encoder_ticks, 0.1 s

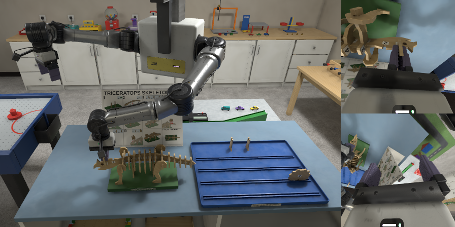R joints 106 68 -90 107 -79 103 -116, 463 -388 420, 0 0 -100, -40 -91 0, 94. L joints 75 -4 -92 58 77 -81 -94, 574 -91 140, 1 0 -100, 40 -92 0, 6. Torso joints 450. Base. Camera 1171 410 813, -80 -28 -53, -34 94 0
3255,2823,1028,3270,1144,3215,732,94,2898,2005,1004,2703,2924,1123,978,6,450,0,0,2048

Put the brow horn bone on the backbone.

3255,2823,1028,3270,1144,3215,732,94,2898,2005,1004,2703,2924,1123,979,21,450,0,0,2048
